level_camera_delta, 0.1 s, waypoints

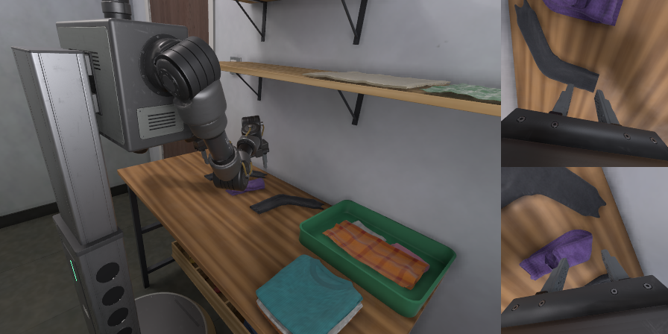R 58 490 1078, 19 97 13, 90 -22 37, 62. L -158 479 1126, 18 97 16, -72 24 -65, 40. Base. Camera 585, 2 41 91, 100 -5 0

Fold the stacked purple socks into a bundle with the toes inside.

R504500502499502501500 L500499499500500501500 B500500499
